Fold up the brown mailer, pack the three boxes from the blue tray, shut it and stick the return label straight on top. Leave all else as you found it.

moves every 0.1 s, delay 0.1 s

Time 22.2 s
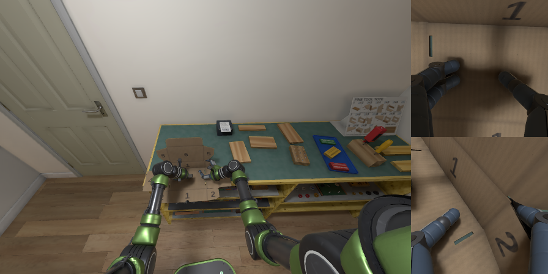C545 R493707383434538564546453575056t500464645i512534647m488541646e546662276 L460710366494593535600505502053t500536646i512465646m488465647e441662261

Rm500488501
Rm500485501
R497515498497500503500i500500501m500484501
Ri500501501m500482501
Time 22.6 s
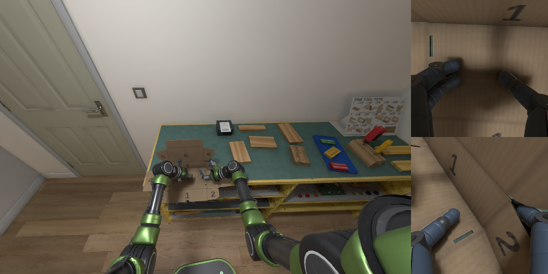C545 R493707383434538565546451574057t500464645i512533647m488543646e546662276 L460710366494593535600506502054t500536646i512465646m488466647e441662261

Rm500481500 L499511499
Ri500501499m500480500 L497500498m500496501
Rm500480500 L493487498498498499500
Rm500480500 L480481498497494496500m500495501
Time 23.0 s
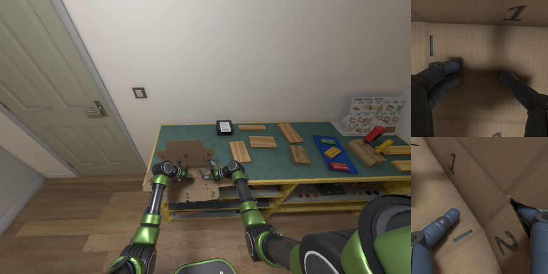C545 R493707383435538566546451574056t500464645i512534647m488540646e546662275 L460709365494594535600506502057t500539646i512465646m488465647e441662260

Rt500502500i500497500m500494501 L466478499497489493500t500502499m500499500
Rt500505499i500495499m500496500 L453483499496484490500t500492499i500504500m500506499
Rt500503500i500495500m500497500 L446487500495481488500t500483497i500510499m500513497
Ri500497500m500495500 L443490500494480487500t500498499i500499500m500501499
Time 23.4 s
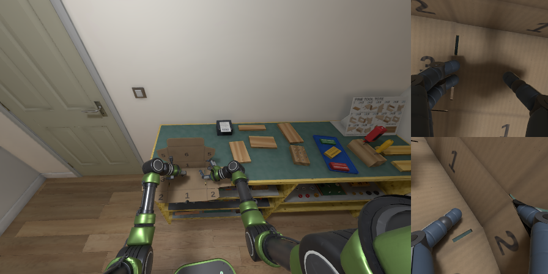C545 R493707382434538565546452574053t500468645i512533646m488543646e546662275 L450703364497595531599498514056t500539646i512467646m488466647e438662260

Rt500499501i500498500 L442490500494479487500t500501500
Rt500497500m500493501 L442490500494479487500
Ri500497500m500493501 L442490500494479487500
Ri500497500 L444491504495479488500
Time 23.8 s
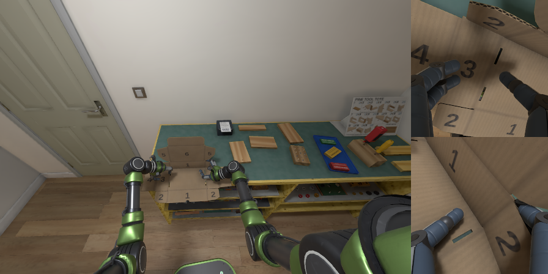C545 R493708382434538565546452575054t500469645i512535646m488546645e546662275 L432700364505597525592486537054t500537645i512465646m488466646e433661261

Rt500497501 L447492509495479488500
Rt500498501i500496500m500491501 L454493519496478489500
Rt500499501i500495500 L462495529497478490500
Rm500490501 L477501542497478493500
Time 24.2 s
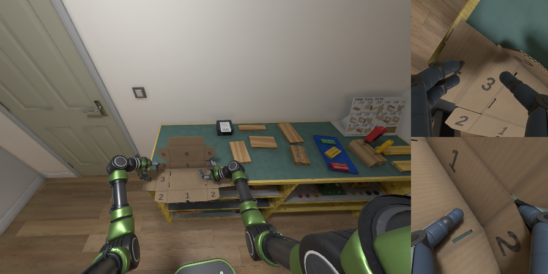C545 R493708382434538565546452575054t500469645i512535646m488546645e546662275 L416697368513597521578477558055t500537645i512465646m488465646e427659265

Rm500491501 L493508549497480495500
Rt500497501i500496500 L512521541498486497500
Rm500492502 L524530523500493499500
Rt500496501i500497500 L524528495503499501500
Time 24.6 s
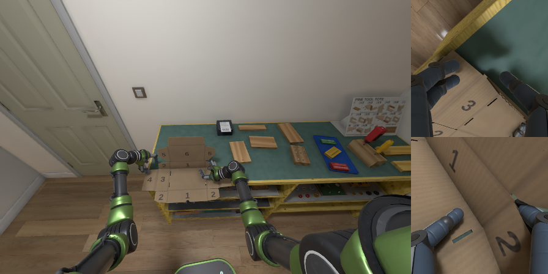C545 R493708382434538565546452575054t500469645i512535646m488546645e546662275 L414700381515597521563474573055t500537645i512465646m488465646e424654275

Rm500492501 L518519474505503503500
Rt500496500 L512508464508508505500
Rt500497500i500496500 L511502465511512507500
L513499470513514509500
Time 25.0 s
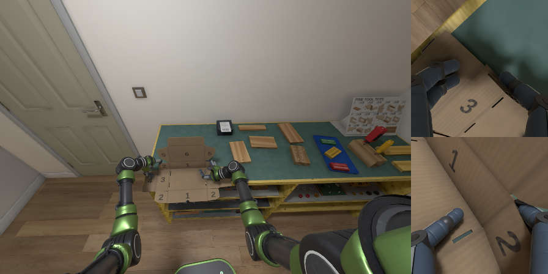C545 R493708382434538565546452575054t500469645i512535646m488547645e546662275 L420706374512596526567473569055t500537645i512465646m488465646e428658268

L516498475515515511500
L520497480515516512500
L524496486515516512500t500499500
L529496493515516513500
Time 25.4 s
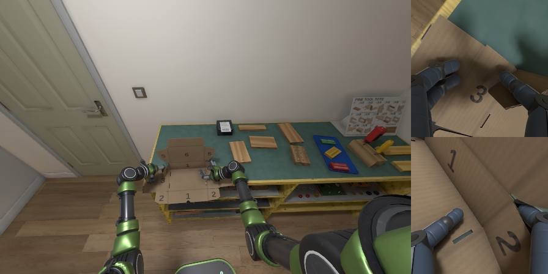C545 R493708382434538565546452575054t500469644i512535647m488547645e546662275 L425705367507592540580472552054t500536645i512465646m488465646e432663255

L533495501516514513500
L535495510517513513500m500505500
L535494517517511513500m500513499
L530494523515510512500m500523499
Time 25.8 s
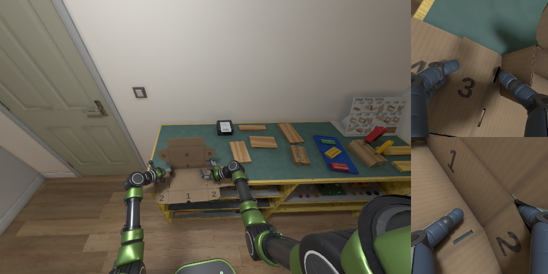C545 R494708382434538565546452575054t500469644i512535647m488547645e547662275 L434703368500584554591477534065t500535645i512465646m488443646e437665248

L524494524513508510500t500501500m500535499
Rt500499501i500495500m500489502 L518495521509506506500m500542500
Rt500502500i500493500m500486502 L513498515506504503500t500502501m500549499
L502499503501503501500m500512499
